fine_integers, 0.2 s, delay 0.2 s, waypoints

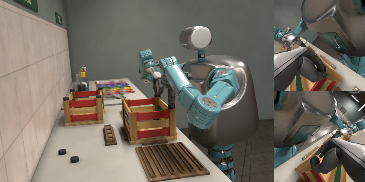R 304 -135 1036, 0 0 -100, -26 96 0, 34, tips 15 22 124, 22 69 126, 4 71 125. L 303 133 1023, 0 0 -100, 25 97 0, 27, tips 14 -25 124, 21 -66 125, 4 -68 125. Base. Camera 659 1330 1338, -16 -97 -19, -98 17 -5
30413,-13524,103636,-4176,31126,-49,3375,1493,2152,12436,2161,6950,12596,386,7103,12532,30277,13339,102265,-4014,-31151,40,2684,1441,-2512,12416,2110,-6558,12532,445,-6834,12477,0,0,0

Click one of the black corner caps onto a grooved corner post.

30400,-13529,104191,-4174,31142,-59,961,1503,3431,12437,2066,5734,12506,384,5823,12546,30277,13342,102539,-3998,-31164,39,3173,1422,-2236,12440,2115,-6899,12555,440,-7164,12494,-33,2,0
